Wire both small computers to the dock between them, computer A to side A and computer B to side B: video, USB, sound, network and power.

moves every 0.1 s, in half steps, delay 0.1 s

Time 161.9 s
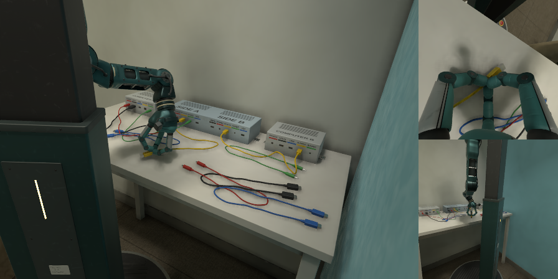C526 R460608445466593483421482558001t500490635i505503632m491505635e417531424

R500482500t500510494i492495494m513492490
hold
Rt500510493i491495494m514492489
hold
R499496504i491495493
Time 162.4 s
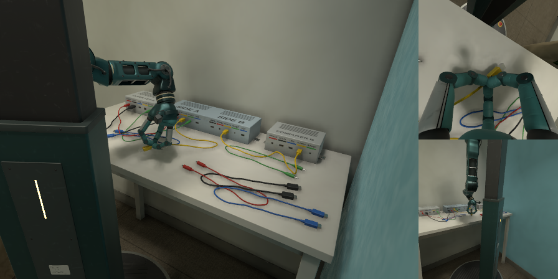C526 R459604445466593483421481558000t500490636i505503633m491505636e416531423

R490478520500506500500
R478462543500516500500
R464462570500540502500
R454474588505560503500
R450486591516568499500
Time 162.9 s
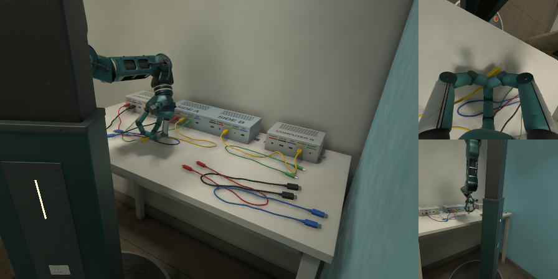C526 R455598453464593488429481568000t500490636i505503633m491505637e418531425

R450496583527568493500
R455500572529570494500
R457502565527572501500
R463502564522574510500
R467504561515574515500
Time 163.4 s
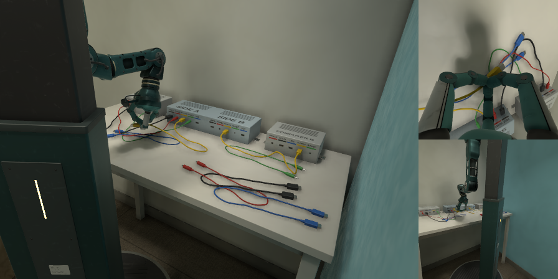C526 R444596475471592527478467592000t500490636i505503633m491505637e417531424

R467504561506574521500
R465504562499574525500
R464502566491572526500
R462500570485570527500
R461500575490572520500
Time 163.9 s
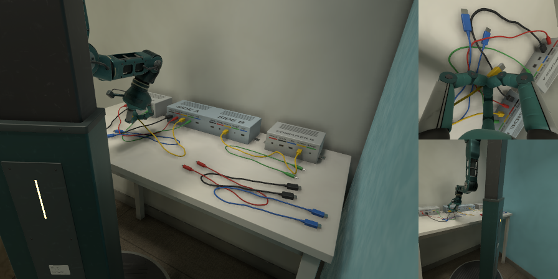C526 R435597492481587545543466584000t500490636i505503633m491505637e418531426

R459502575498574511500
R455504576505576503500
R454506578506578501500
R455512586506578501500
R462520591506576501500
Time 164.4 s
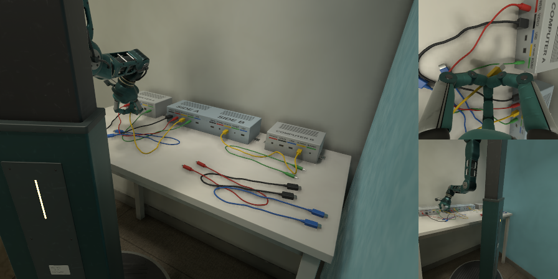C526 R424598513508587548590473534000t500490636i505503633m491505637e418531430

R483534583506566501500
R505544568506552499500
R519534549504530499500
R519518537504512499500
R514506520
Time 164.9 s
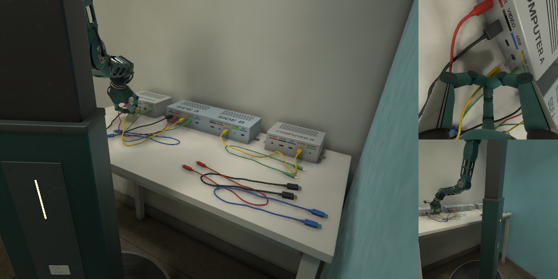C526 R423605530529586543596472492000t500490636i505503633m491505637e418529442

hold
Rt500511493
hold
R500500502t500511492
R505500507500502500500i490494492m515492488
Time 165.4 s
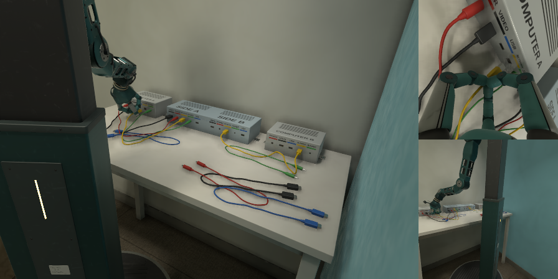C526 R425606533529585543596472490000t500490637i505503633m491505637e419529444

R508500511500504498500
R508500513
R508500513
R506500511
R506498509
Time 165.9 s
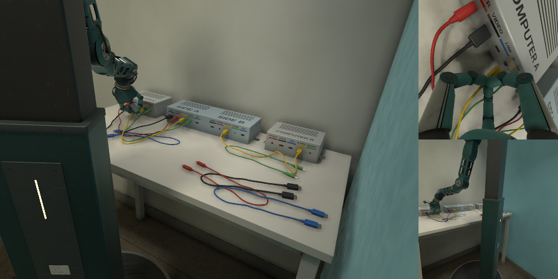C526 R426606535531585543595471489000t500490637i505503634m491505637e419528447

R505500507
R506500509
hold
R503498507
R503500506
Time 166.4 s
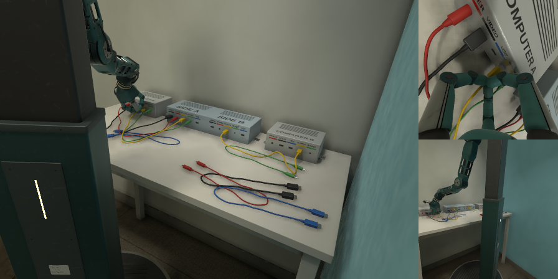C526 R427606537531585543595471489000t500490637i505503634m491505637e420527449

hold
Rt500513490i488493490m517490485
R506498509t500516488i485491486m520488481
R509498517t500516487i484491485m521488480
R514496522
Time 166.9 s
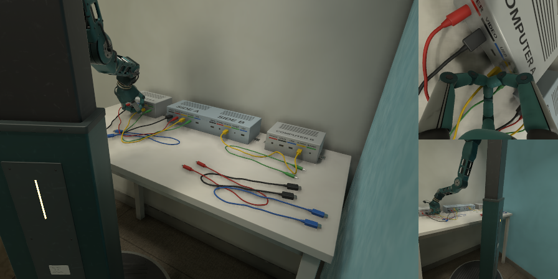C526 R428606537531585542595471489000t500490637i505503634m491505637e420527451

R515496526
R517496527
R518496529
R518496529
R515496528
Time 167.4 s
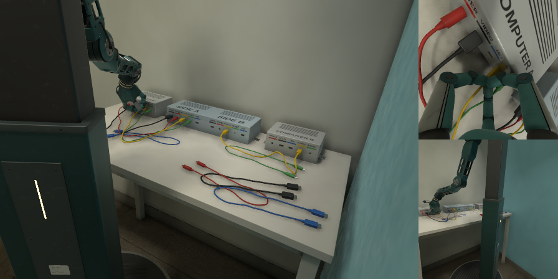C526 R429606538530586541595472490000t500490637i504503633m491505637e421526453

R512498518
R503498507
R500500502
R498500498
R497500496502500500500
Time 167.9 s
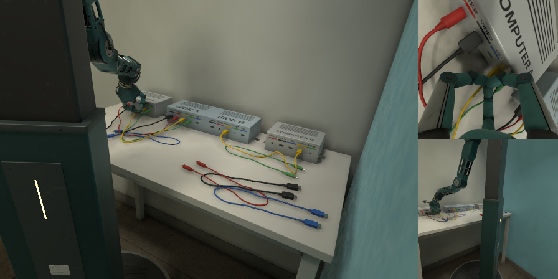C526 R429606538531585542595471489000t500490637i505503633m491505637e420527451

hold
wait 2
Rt500511490i490494490m515491485
Rt500501496i501501498m503498494
Rt500493499i509505502m495503499
Rt500492500i510506503m493504500
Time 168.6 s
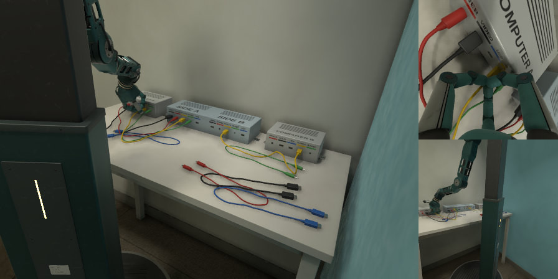C526 R428606538531585543595471489001t500490636i505503633m491505637e420527451

Rt500493502m492505502
Rt500497501i506503503m493504502
hold
hold
R497496496t500501500
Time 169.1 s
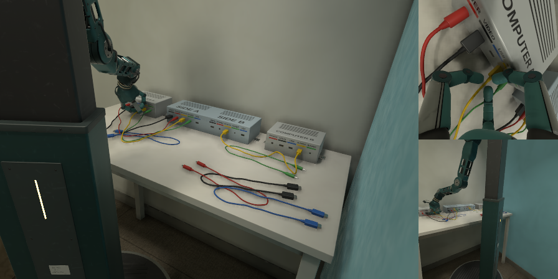C526 R428606538531585543595471489019t500482637i514508636m483510637e420527450

R493490487t500499500i504502501m498501500
R488476478
R486462470i501500500m501499500
R491458461
R499464451498502500500
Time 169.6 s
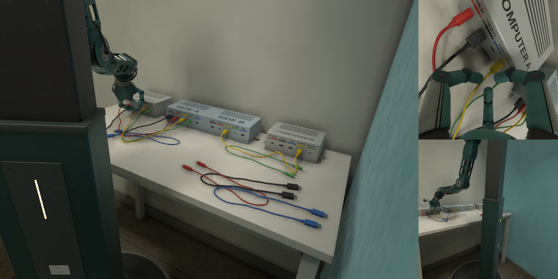C526 R426601534531585543595471489024t500481637i518510637m481511637e419529444

R505466432493504505500i499499499m501499499
R508466413487508508500
R508468401484510511500
R509470397484512511500
R509472397484512513500
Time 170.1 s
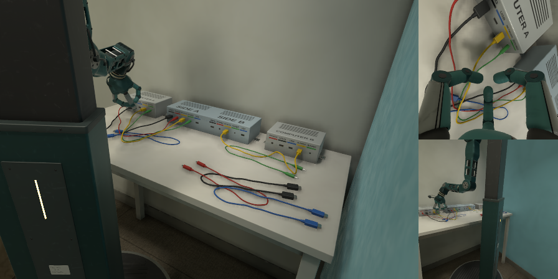C526 R426592515528589536596476486022t500481637i517510636m483510636e417531427

R507474399484510513500
R507478417489506508500
R505484440494504503500
R502492469
hold
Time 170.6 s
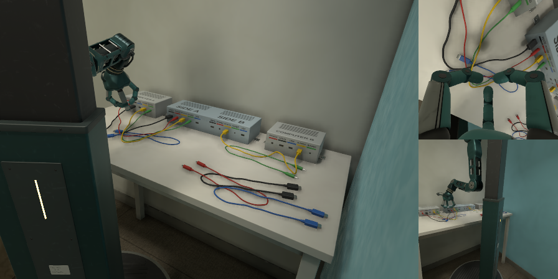C526 R428586492522594525597483482022t500481637i516509636m483510636e413530411

hold
hold
hold
B501500499
B504500492
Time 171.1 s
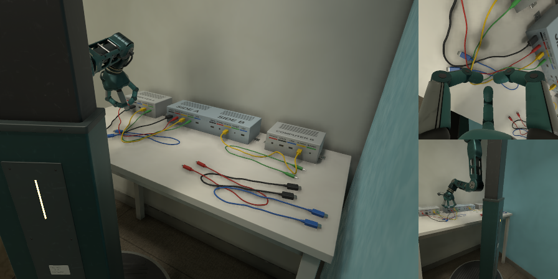C526 R428586491522595524597482481022t500481637i516509636m483510636e412530410

B509500479
R502502502 B516499462
B522499447
R503502504 B527498437
B531498430
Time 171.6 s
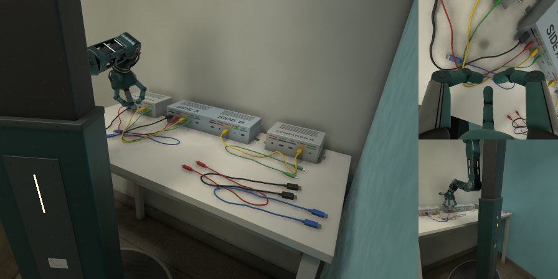C526 R436585494524594522594482472022t500481637i516509636m483510636e413530417

B533498426
B532498426
B530498429
B527498436
B523499448
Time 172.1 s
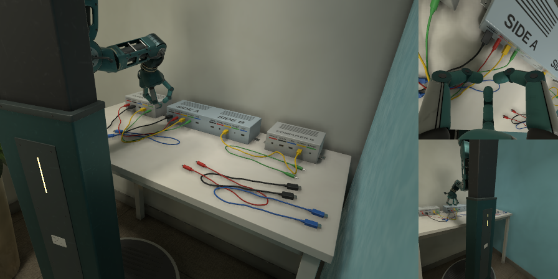C526 R461586503529595515584482449022t500481637i516509636m483510636e418530433

B517499461
B511499476
hold
R496498499
hold
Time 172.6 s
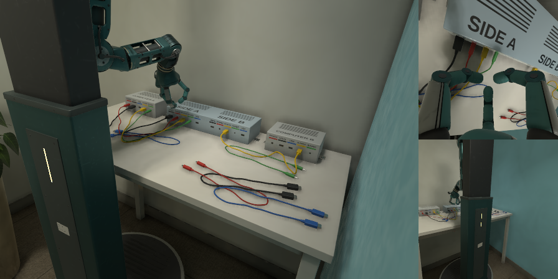C526 R473586505530595511577482439022t500481637i516509636m483510636e422530441

hold
hold
hold
R504512479498494500500 B500500500
R506522458498484502500
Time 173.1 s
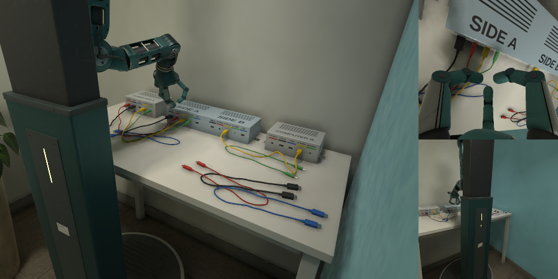C526 R473586505531595511577482439022t500481637i516509636m483510636e422530441

R504524448495464505500
R506518454491444508500
R509516460489434504500
R509516464489434498500
R505516464491434485500
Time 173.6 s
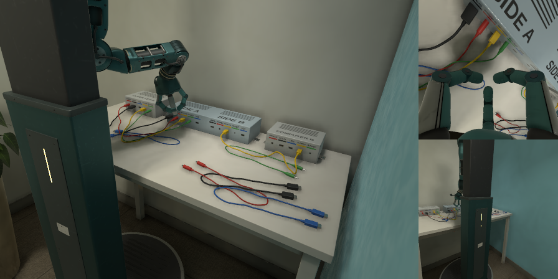C526 R474590494522596516594483471022t500481637i516509636m483510636e422531444

R502514467492434477500
R500512469489434476500
R501512471486434478500
R503514475482434481500
R504516479479434486500
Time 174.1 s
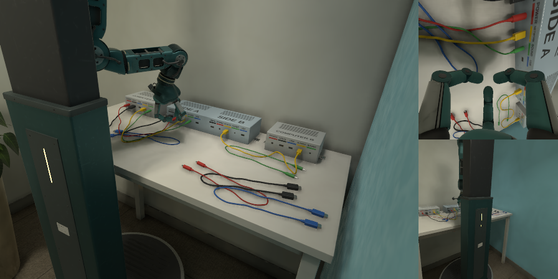C526 R475594485527594522590468529022t500481637i516509636m483510636e420530443

R504518479478436490500
R504518479474436493500
R504520477471436497500
R504524477470438502500
R504528479469448508500
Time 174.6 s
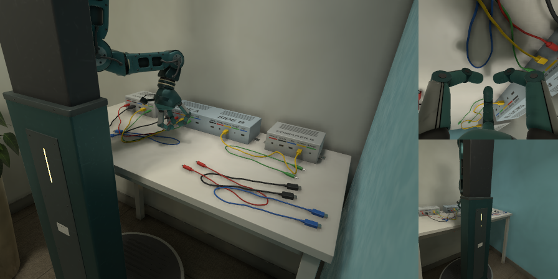C526 R476599479523596517555473579022t500481637i516509636m483510636e422530442

R505530481471460510500
R505528481481478506500
R503528481493492503500
R502518487498498500500
hold
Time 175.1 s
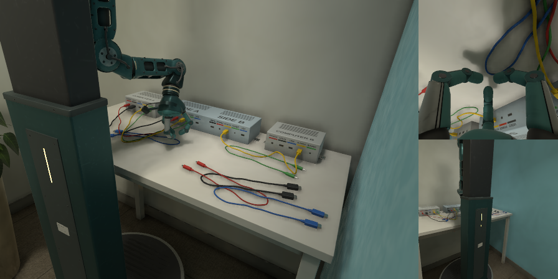C526 R476606474514599503529493596022t500481637i516509636m483510636e426531446

hold
hold
R498518500t500504500i496498500m504498500
R498534500t500502499i498499499m502499499
R500536500t500501500i499499500m501499500
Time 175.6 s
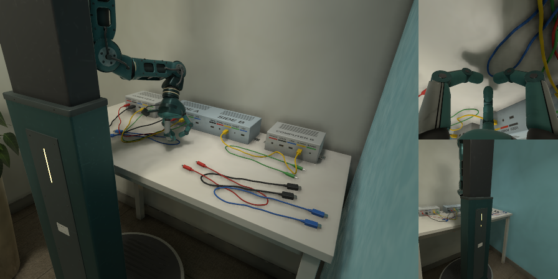C526 R476608473514599503528493596020t500482637i516509636m484509636e426531446

R500526500t500500499i499500500m501500500
R500516500t500502498i497498498m503498498
R500508500t500504500i496498500m504498500
R500504500i497498501m503498501
R504502497t500503501i497498501m503498501
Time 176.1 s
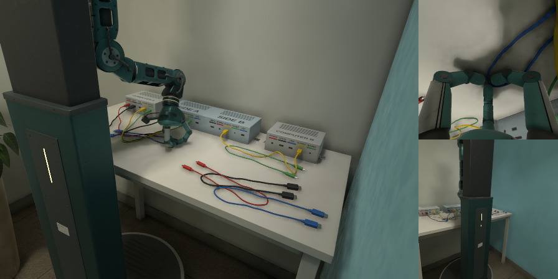C526 R476615473514599503528493596012t500485635i512507635m488507635e428531447

R518502486t500499500i499500500m501500500
R534502475t500502499i497498498m503498498
R545502469t500504498i495497496m505497497
R547502467i495497497
R549500466t500503499
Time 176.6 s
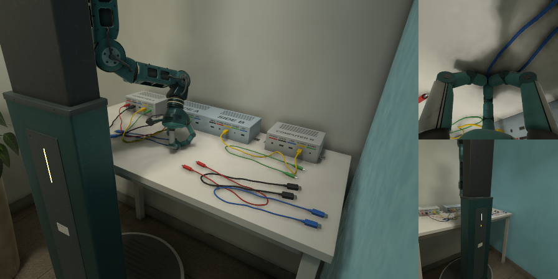C526 R482615469514599503528493596003t500489635i508505634m492505634e429531449

R547500469i495497497m504498498
R545500469
R545500469t500503499
R547500467
R549500468t500502499i496498498m503498499
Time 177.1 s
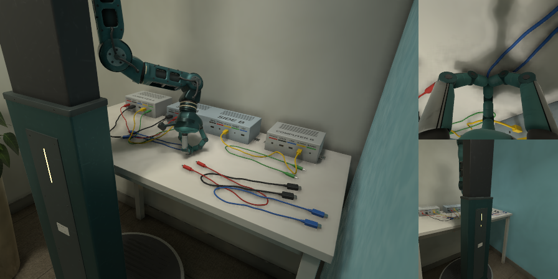C526 R494615461514599504528493596001t500490635i508505635m493504634e435531452

R547500469
R545500469m502499499
R547500469t500501500i497498499
R547500469i498499499m501499500
R547500467
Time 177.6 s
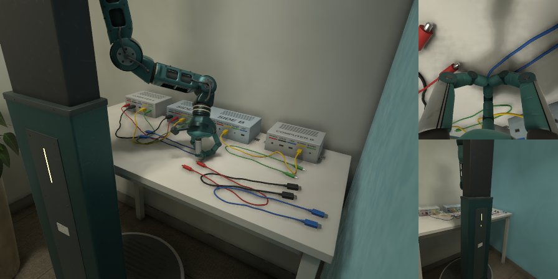C526 R505615452514599504528493596001t500491635i508505635m493504634e444531453

R547502467i498499500m500500501
R549502468t500500501i498499500
R549500468t500499501i501501501m497502502
R549502468
R530502478t500499500m498501501
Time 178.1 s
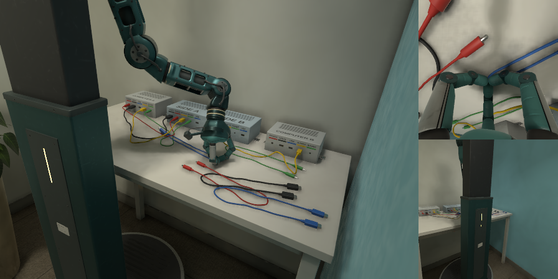C526 R517615444514599503528493596002t500490636i509505636m493504636e455528453

hold
hold
hold
R500500500
Ri499499501
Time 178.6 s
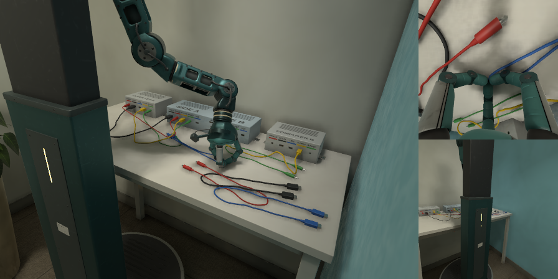C526 R521615441514599503528493596005t500489636i510506636m491505637e459527453

hold
hold
hold
R525504481i498499499
R550504464
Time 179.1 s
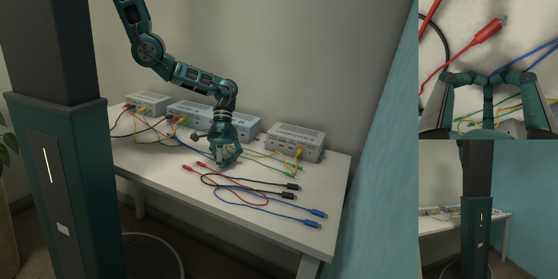C526 R521614441514599503528493596005t500490636i510506637m491505637e459527453

R561504458
R554504463t500497500i501500500m497501500
R538500475t500492500i504502500m493504500
R516492489t500492500i506503500
R502466498i506504500
